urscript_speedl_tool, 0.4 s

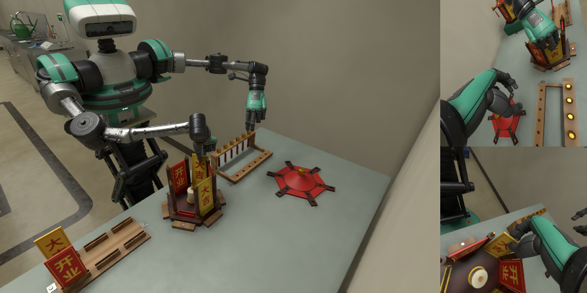R -77 528 718, -6 100 0, 17 1 99, 0, tips 15 40 123, 22 53 125, 6 51 125, -10 43 56, -22 41 51. L 117 447 831, 0 100 0, 13 0 99, 34, tips 15 -22 124, 24 -71 125, 6 -71 126, -10 -40 66, -21 -39 59. Base. Camera 689, 0 55 83, 100 1 0

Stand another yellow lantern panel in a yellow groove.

speedl(in_tool([0.014, -0.021, 0.008, -0.16, -0.11, -0.01]), a=5) # right
rq_move(255) # right
set_thumb([-0.002, -0.002, 0.000]) # right
set_index([0.000, 0.000, 0.003]) # right
set_middle([0.000, 0.000, 0.000]) # right
set_ring([0.000, 0.000, 0.000]) # right
set_little([0.000, 0.000, 0.000]) # right
speedl(in_tool([0.000, 0.000, 0.000, 0.00, 0.00, 0.00]), a=5) # left
rq_move(166) # left
set_thumb([0.000, 0.000, 0.000]) # left
set_index([0.000, 0.000, 0.000]) # left
set_middle([0.000, 0.000, 0.000]) # left
set_ring([0.000, 0.000, 0.000]) # left
set_little([0.000, 0.000, 0.000]) # left
set_base([0.000, 0.000, 0.000])
